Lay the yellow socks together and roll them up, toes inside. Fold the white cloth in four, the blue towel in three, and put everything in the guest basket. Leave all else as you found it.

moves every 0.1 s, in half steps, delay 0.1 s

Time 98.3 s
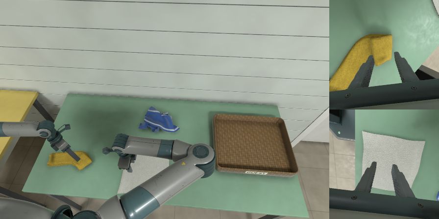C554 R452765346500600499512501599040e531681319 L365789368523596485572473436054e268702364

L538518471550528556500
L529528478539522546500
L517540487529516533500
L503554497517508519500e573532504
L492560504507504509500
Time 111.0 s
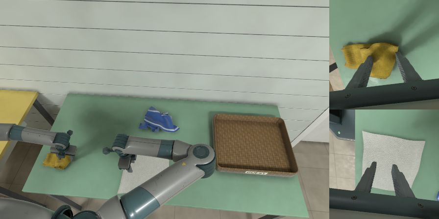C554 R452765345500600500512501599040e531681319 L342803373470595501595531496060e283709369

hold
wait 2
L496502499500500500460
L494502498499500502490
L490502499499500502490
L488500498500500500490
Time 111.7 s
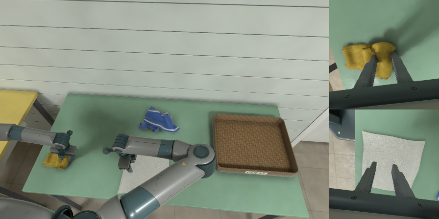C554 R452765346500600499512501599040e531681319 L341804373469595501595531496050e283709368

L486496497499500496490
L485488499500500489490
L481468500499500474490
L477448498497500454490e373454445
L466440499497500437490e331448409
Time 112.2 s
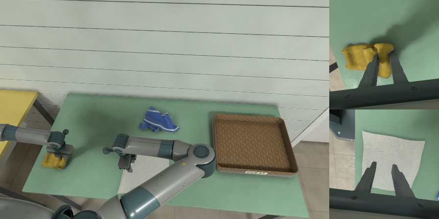C554 R452765346500600499512501599040e531681319 L339801373477597500597523495027e277708366

L462444499497500425492e318450379
L458458498496500420491
L456468499497500418491
L457482502498500423494
L456494504500500428494
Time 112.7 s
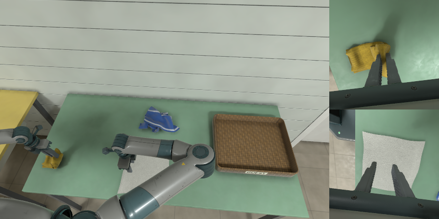C554 R452765346500600500512501599040e531681319 L331792372530595496595470495011e242699343

L458506504500498434495
L458514504499498438495e462534416
L458520504499498442495
L461524503500498447500
L463528502500498451500
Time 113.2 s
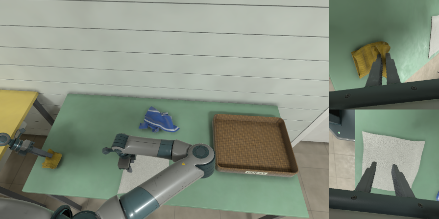C554 R452765346500600500512501599040e531681319 L322795373569572495572431497010e229701321

L474524501500498464500
L485514501502498477500
hold
hold
L503498497
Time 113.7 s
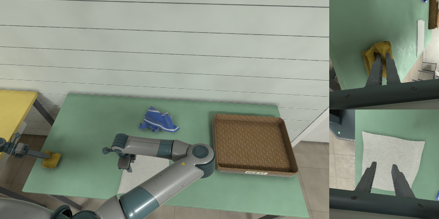C554 R452765346500600499512501599040e531681319 L317798374582557496557418497009e229710316

hold
hold
L501498498500500500540
L501498498500500500540
L496496499500500500540
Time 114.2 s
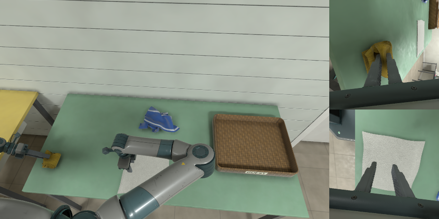C554 R452765346500600499512501599040e531681319 L317798374582557496557418497029e229710316

L485488499500500500518
L471484498
L456476499500500506500
L449464501500500513500
L462456499501502532500
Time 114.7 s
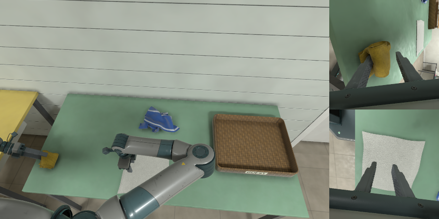C554 R452765346500600499512501599040e531681319 L313795374581558496558419497062e227708315

L482458496502502549500
L505464498502502560500
L515472499503500565500
L526484499504500567500e523478561
L537494498504500572500
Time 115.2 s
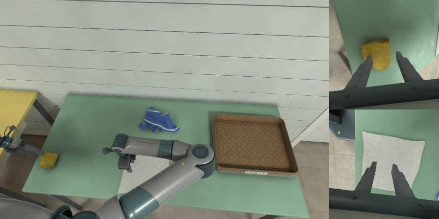C554 R452765346500600499512501599040e531681319 L311788373555584495583445496062e225696316

L546504497505500576500
L553508500506498579500
L555512500506498580500
L556514498506498580500e660546667
L547518498506500574500
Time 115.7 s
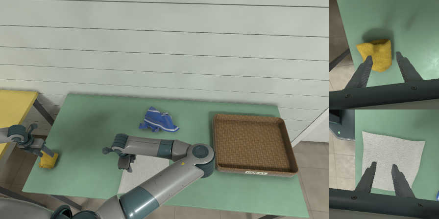C554 R452765346500600499512501599040e531680319 L320790373503600499600497495062e239699339

L533530497505500559500
L517542495503500539500
L498556495501500522500
L487560495
L484552497
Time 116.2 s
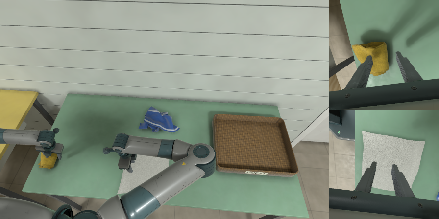C554 R452765346500600499511501599040e531681319 L325798373469595501595531495062e265708359

L490536499
hold
hold
hold
hold
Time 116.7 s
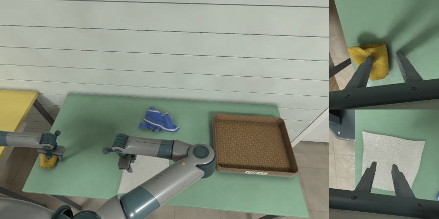C554 R452765346500600500512501599040e531681319 L324804373469595501595531495062e266712358

hold
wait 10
L496500499500500500460
L492500499500500500460
L485500499500500500460
L484500498501500498490
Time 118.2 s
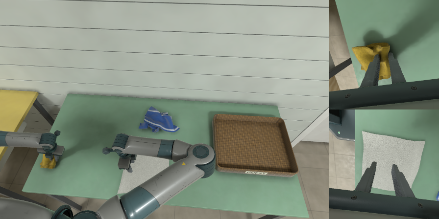C554 R452765346500600499512501599040e531681319 L323803373469595501595531495017e265712358

L482502498501500498495
L479500499500500494493
L484482498498500480493e449474471
L490464499498500463500e416458449
L499450497497500444500e391448423
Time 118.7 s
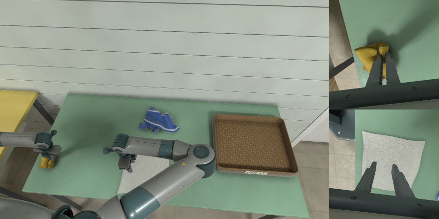C554 R452765346500600499512501599040e531681319 L320802373474597501597526495009e261710355

L506442496497500431500e380446402
L512446496497500425500
L514456496496500420500
L511476500496500420500
L504492501496500420500
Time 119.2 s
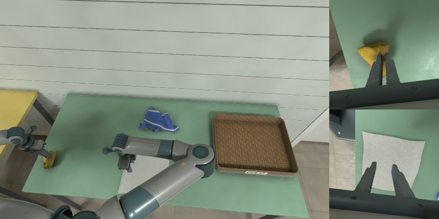C554 R452765345500600500512501599040e531681319 L322792372523597497597477495008e238700337

L495510502499498423500
L488520504499498430500
L483528507500496439500
L481530506500498447500
L484526503501498462500
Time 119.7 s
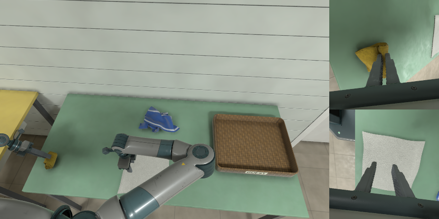C554 R452765346500600500512501599040e531681319 L320796372567574495574433496008e228702320

L491514501502498477500
L498504499
hold
hold
hold
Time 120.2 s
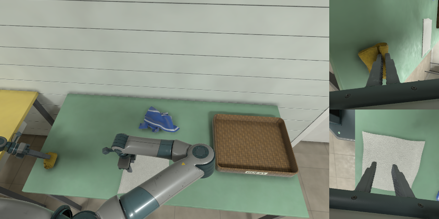C554 R452765346500600500512501599040e531681319 L319798373577564496564423497008e228707317

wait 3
L501500498500500500540
L501498498500500500540
L499498497500500500536
hold
L492516497
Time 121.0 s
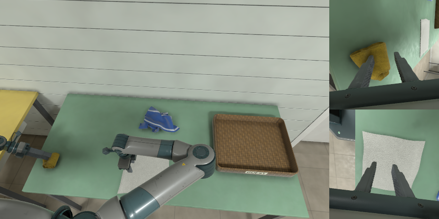C554 R452764345500600500512500599040e531681319 L319796373577563496563423497054e228707317

L486510497
L475504498
L461490497500500506500
L452478498500500511500
L458466498501502522500
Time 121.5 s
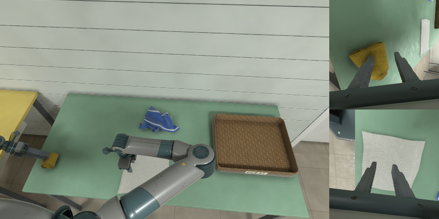C554 R452765346500600499512501599040e531681319 L316795373577564496564423497055e227706315

L473458497503502535500
L505454493509508548500
L532456488515518554500e508460539
L566454481527536550500
L593454476535556544500
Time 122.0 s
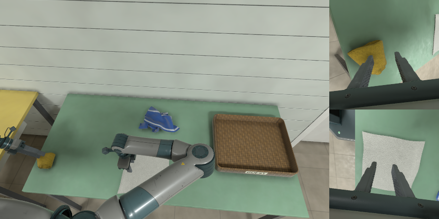C554 R452764346500600499512501599040e531681319 L313788372559581496580441491056e225696316

L613452468542574538500
L628450462541588534500
L634450458537594532500e604516643
L636450457532598530500
L638450457527600531500
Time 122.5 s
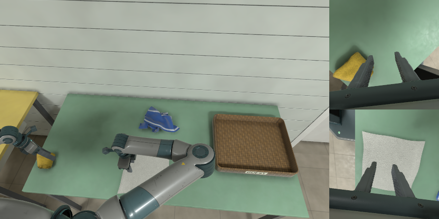C554 R452765346500600499512501599040e531681319 L336778366532595498573474437056e237698336

L637450455523600531500
L632452455517598531500
L623454458513594530500
L601462466508578526500e679462595
L575472473504556518500e637466561
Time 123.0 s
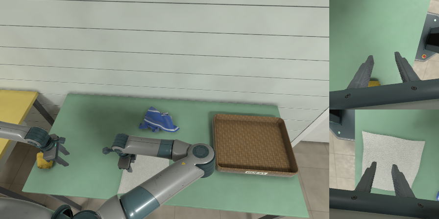C554 R452765346500600499512501599040e531681319 L364768357508600499515498401056e274696368

L542482483500532511500
L517492489
L501496496500506500500
hold
hold
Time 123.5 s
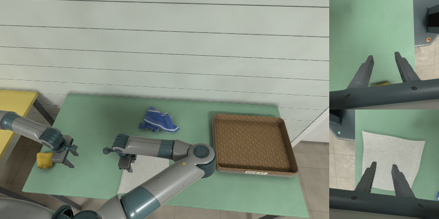C554 R452765346500600499512501599040e531680319 L374765354499600500489500401056e293691376

hold
hold
hold
hold
L496500499
hold
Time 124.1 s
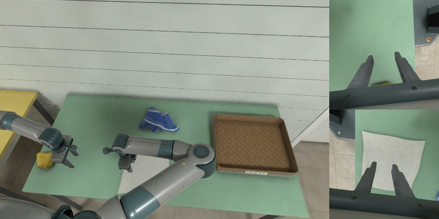C554 R452765346500600499512501599040e531680319 L374765354500600500489500401056e293691376

hold
hold
B500498500
B500490500
B501477500
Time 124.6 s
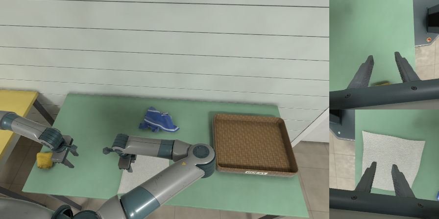C554 R452765346500600499512501599040e531680319 L374765354500600500489500401056e293692376

L505498498 B501464500
B501452500
B501443499
B501438499
B501437499
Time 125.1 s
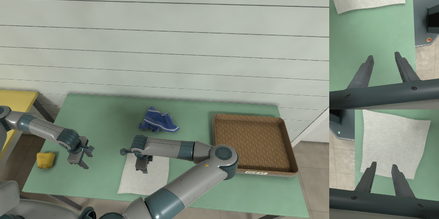C554 R475765344500600499512501599040e551680317 L397765352500600500489500401056e313692375

B502439500
B502444500
B501453500
B501464499
B501476499
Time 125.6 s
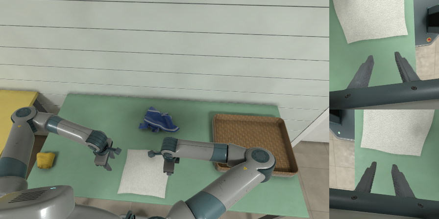C554 R505765341499600499512501599040e581680315 L426765350499600500488500401056e342692372

hold
hold
hold
R491510490500500500512 L500510489500500500496 B500499500
R488528481502500501500 L508526477
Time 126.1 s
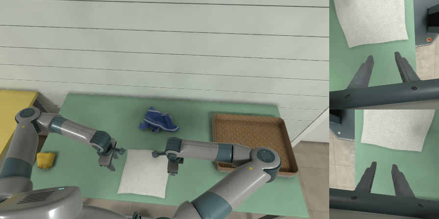C554 R507764341500600500512500599040e586680314 L429765349500600500488500401056e348692372

R477556464 L514554460502500501500
R460576452503500499500 L513576445504500499500
R443594440503500499500 L511596432
R434604434504500499500 L510606425503502497500
R435608431504502499500 L512608424503502497500
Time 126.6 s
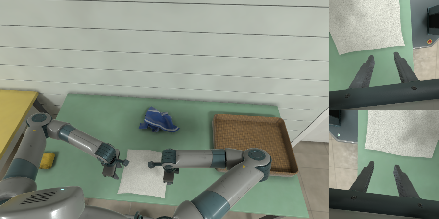C554 R501779333500600501512499599052e583690318 L432779340499600501488501401052e354702371

R440606434504502499500e444606527 L513606426
R452596445e449592518 L513596439
R463584461 L510586455503500499500
R478568477502500501500 L505570474
R489556490 L500556487
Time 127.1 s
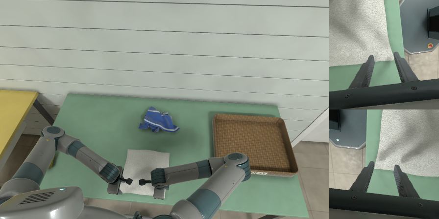C554 R491800321501600503513497599052e572711323 L435800327500600503487503401052e360721365

R495540496 L499540497
R498526499 L499526497
R499512497 L498514499
hold
hold
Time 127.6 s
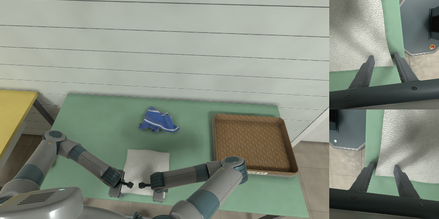C554 R490806321501600504513496599052e571716322 L435806327501600504487504401052e360726362

hold
R500504500498500499460 L499504502500500500460
R499504502498500499460 L501504504500500500460
R500504506498500499460 L500504506498500499460
R500504506497500501492 L501506504497500501492
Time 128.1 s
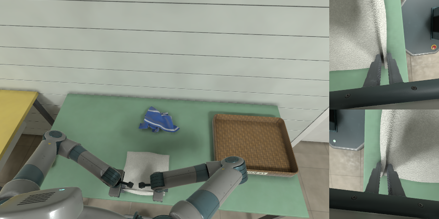C554 R490806321501600504513496599008e571716322 L435806327501600505487505401007e360726362

R501506509 L499506508
R500500513 L502502511
R501482515496500499500 L501482515496500501500
R500462517496500501500 L502462518e498464518
R501446515494500500500 L500446517494500500500
